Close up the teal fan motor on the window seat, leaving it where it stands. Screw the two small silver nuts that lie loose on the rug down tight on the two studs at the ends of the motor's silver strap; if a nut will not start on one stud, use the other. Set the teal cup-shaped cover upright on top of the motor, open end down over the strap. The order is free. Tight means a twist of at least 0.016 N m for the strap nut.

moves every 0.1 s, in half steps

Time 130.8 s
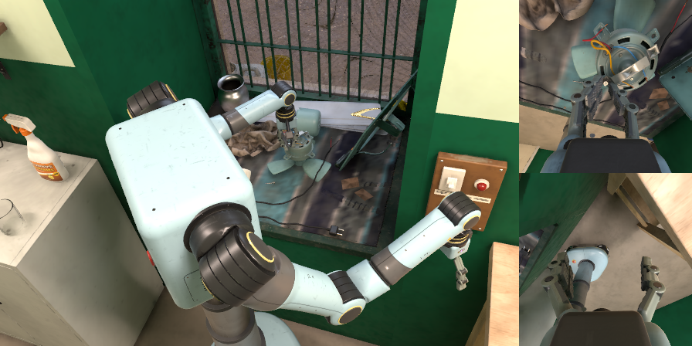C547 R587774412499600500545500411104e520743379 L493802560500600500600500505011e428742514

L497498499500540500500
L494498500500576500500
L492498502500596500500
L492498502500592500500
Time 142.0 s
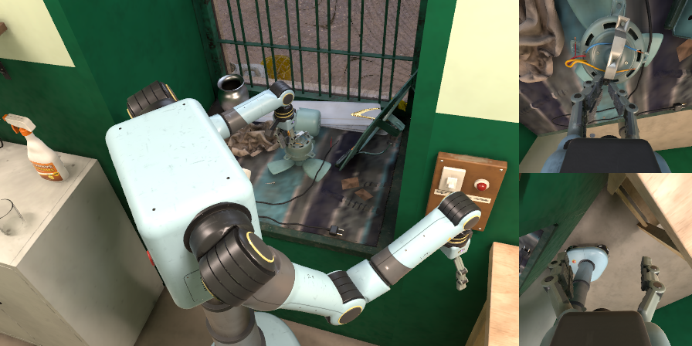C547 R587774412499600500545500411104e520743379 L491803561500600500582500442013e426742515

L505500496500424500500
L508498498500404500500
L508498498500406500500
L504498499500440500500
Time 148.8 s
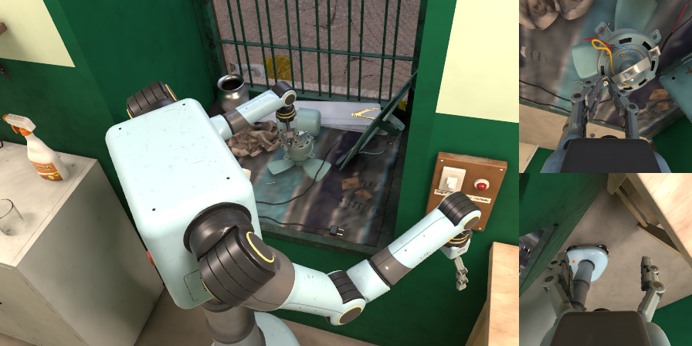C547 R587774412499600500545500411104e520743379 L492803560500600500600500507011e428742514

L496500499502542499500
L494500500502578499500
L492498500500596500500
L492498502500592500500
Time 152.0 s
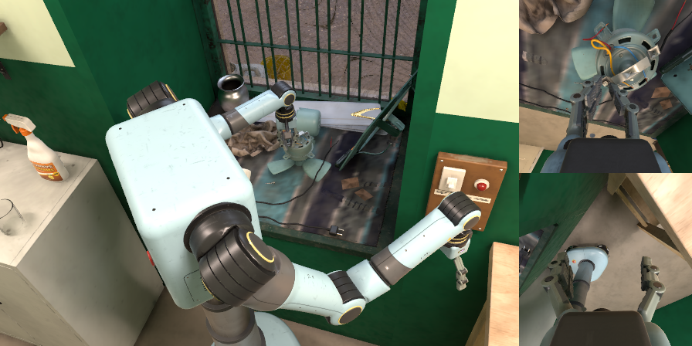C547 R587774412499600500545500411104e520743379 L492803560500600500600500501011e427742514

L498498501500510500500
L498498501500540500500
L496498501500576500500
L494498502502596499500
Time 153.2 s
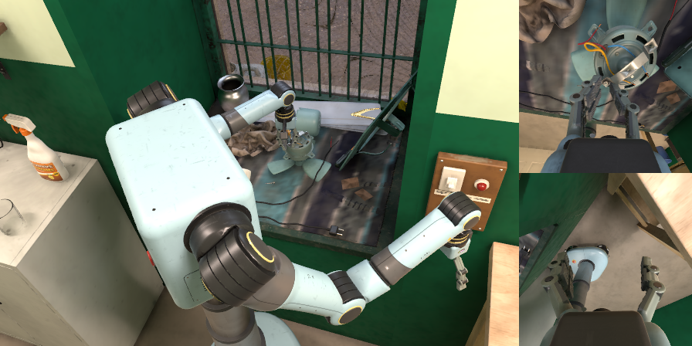C547 R587774412499600500545500411104e520743379 L492803560500600500600500497016e427742514

L502498499500478500493
hold
L498500501500506500500
L496500501500540500500
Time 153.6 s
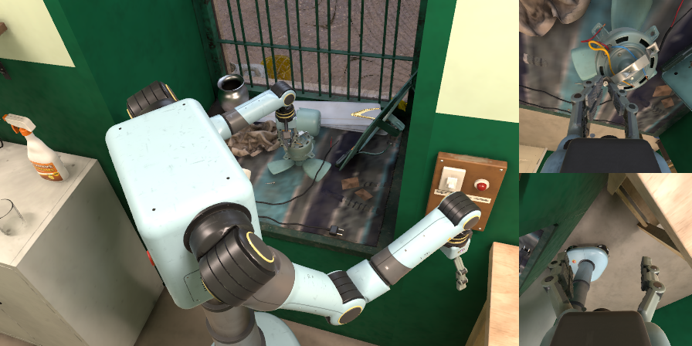C547 R586774412499600500545500411104e520743379 L492803560500600500600500496010e427742514

L494500500500576500500
L494500500500596500500
L494500502501592502500
L496500501503560501500
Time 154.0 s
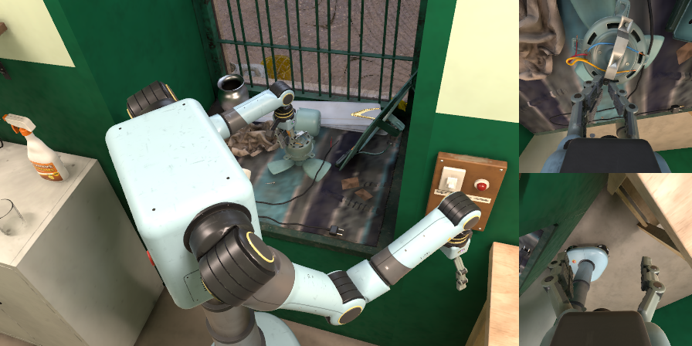C547 R587774412499600500545500411104e520743379 L491803561500600500579500438010e426742515

L498500501500518500506
L501500497499464498500
L506498498500424500500
L507498496500404500500
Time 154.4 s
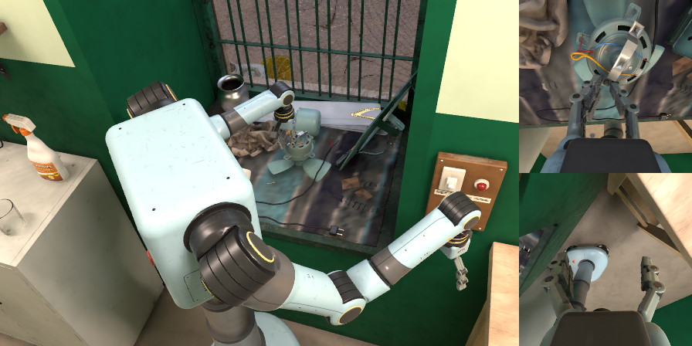C547 R587774412499600500545500411104e520743379 L492803560500600500594500465016e426742514

L508498498500406500500
L504500499500440500500
L502500499500476500493
hold
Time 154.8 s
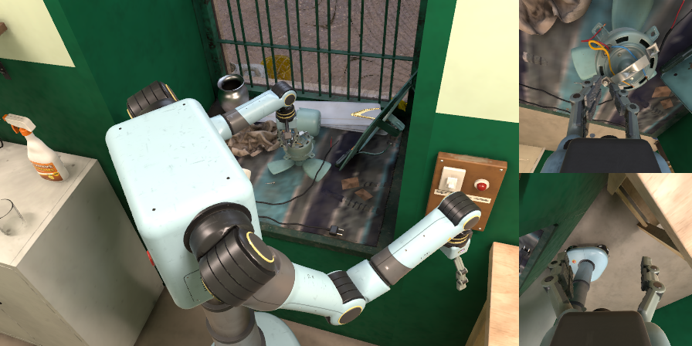C547 R587774412499600500545500411104e520743379 L492803560500600500600500501011e428742514

L498500501500508500500
L496500501500542500500
L494500500500576500500
L494500500500596500500
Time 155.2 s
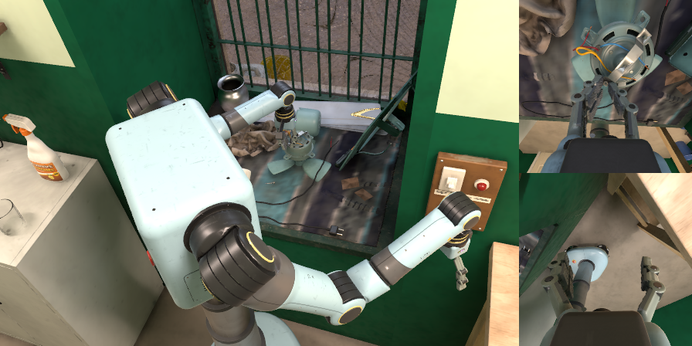C547 R587774412499600500545500411104e520743379 L492803560500600500596500474010e427742514

L494500502500592500500
L495500504500560500500
L498500501500516500506
L503500497500464500500
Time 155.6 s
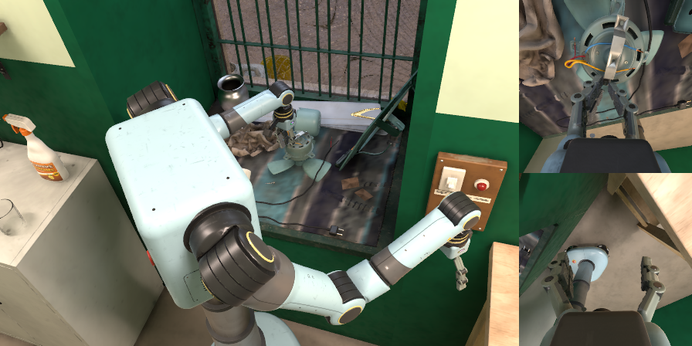C547 R587774412499600500545500411104e520743379 L491803561500600500579500438013e426742515

L505500496500424500500
L506498498500404500500
L506498498500408500500
L504500499500440500500
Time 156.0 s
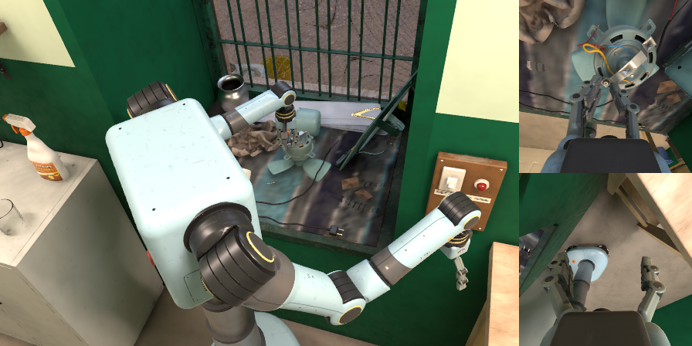C547 R587774412499600500545500411104e520743379 L492803560500600500600500496016e427742514

L501500497500476500493
hold
L500500500500508500500
L496500501500542500500
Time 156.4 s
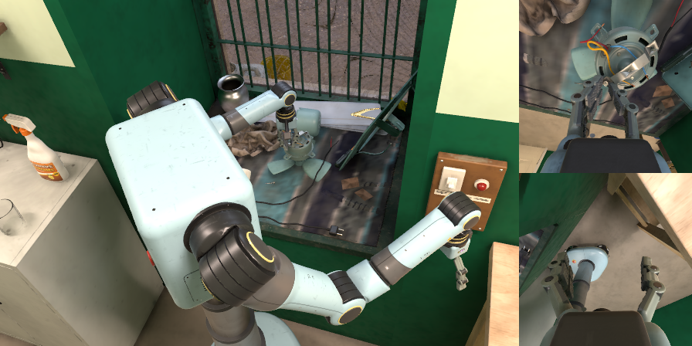C547 R587774412499600500545500411104e520743379 L492803560500600500600500499011e428742514

L494500500500576500500
L494500502500596500497
L494500502500592500500
L497500503500560500500
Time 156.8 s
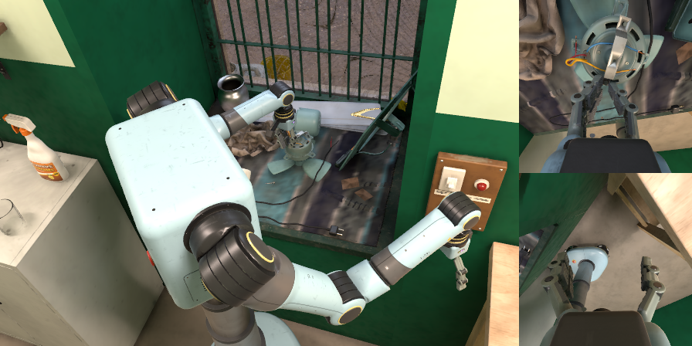C547 R587774412499600500545500411104e520743379 L491803560500600500578500438010e426742514

L498500501500516500505
L503500497500464500500
L505500496500424500500
L508498498500404500500
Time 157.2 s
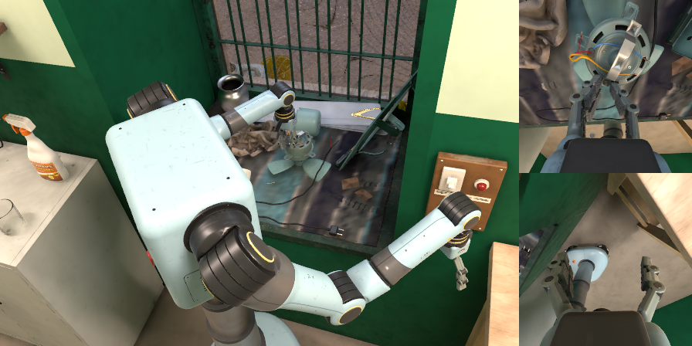C547 R587774412499600500545500411104e520743379 L492803560500600500590500457016e427742514

L506498498500406500500
L504500499500440500500
hold
hold
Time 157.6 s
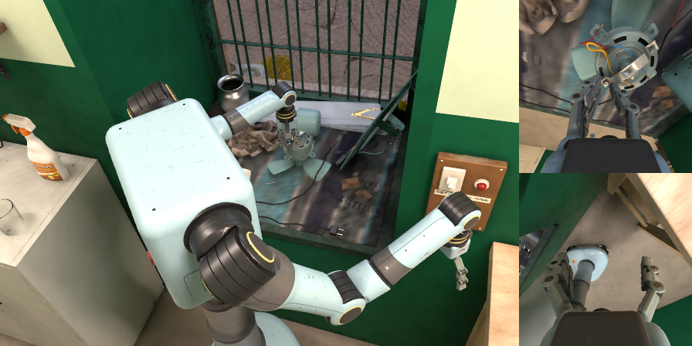C547 R587774412499600500545500411104e520743379 L493803560500600500600500500016e428742514

L500500500499500498500
hold
L500500500500500500500
hold
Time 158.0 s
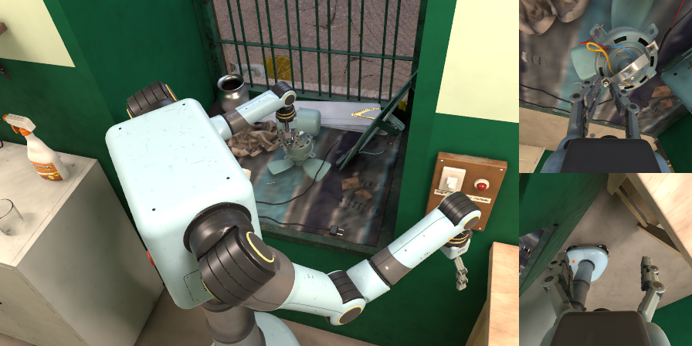C547 R587774412499600500545500411104e520743379 L493803560500600500600500501016e428742514

hold
L498500501500508500500
L498500501500514500492
hold
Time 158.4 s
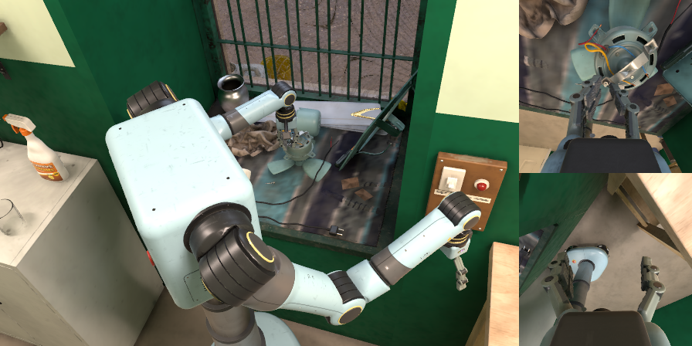C547 R587774412499600500545500411104e520743379 L492803560500600500600500495013e428742514

L499500498500504500500
hold
L500500500500504500500
L500500500500514500500
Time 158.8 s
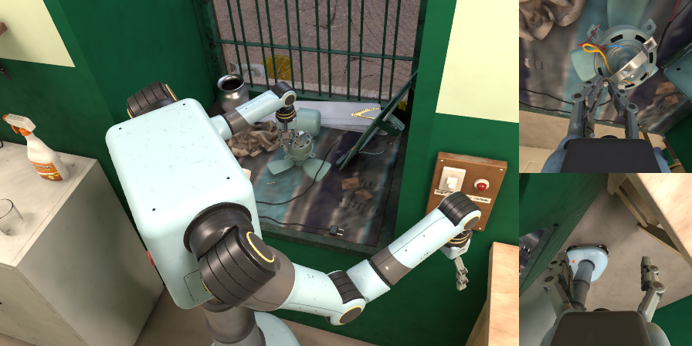C547 R587774412499600500545500411104e520743379 L492803560500600500600500492010e428742514

L499500498500524500500
L499500498500530500500
L500500500500532500500
L500500500500534500500
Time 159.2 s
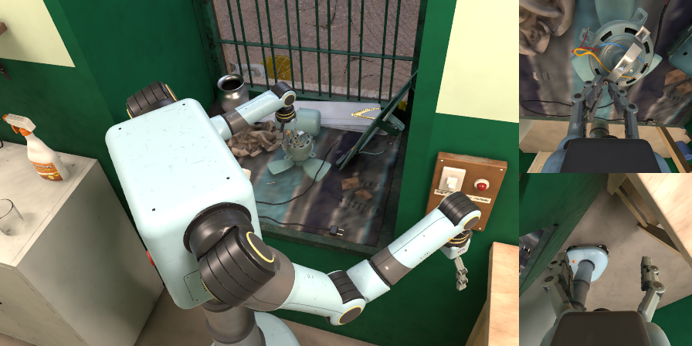C547 R586774412499600500545500411104e520743379 L492803560500600500596500471009e428742514

L500500500500534500500
L500500500500532500500
L502500499500530500500
L502500499499520498500
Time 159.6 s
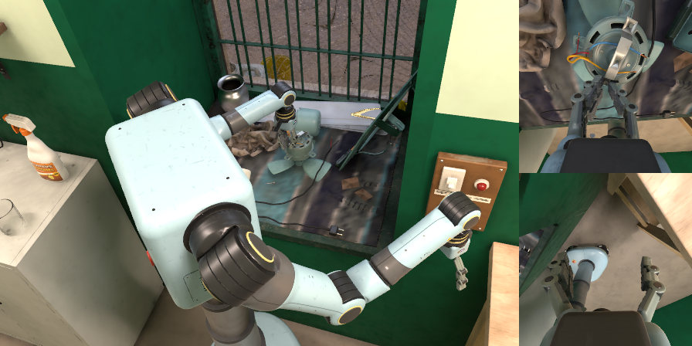C547 R586774412499600500545500411104e520743379 L492803560499600500587500451010e427742514

L504500499499508498506
L502500499
hold
hold
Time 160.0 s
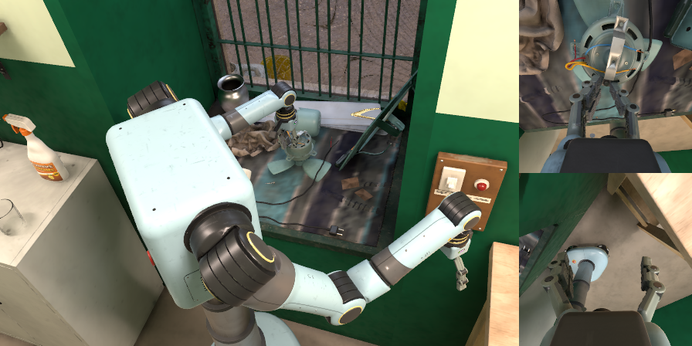C547 R587774412499600500545500411104e520743379 L492803560500600500586500449016e427742514

hold
hold
hold
hold
L497498499
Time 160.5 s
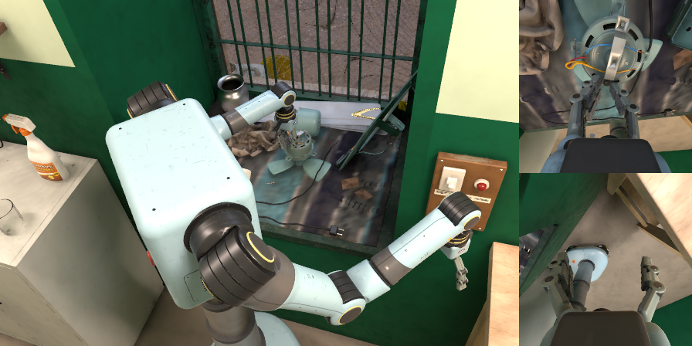C547 R587774412499600500545500411104e520743379 L492803560500600500586500449016e427742514

hold
hold
hold
L493458490500502500500
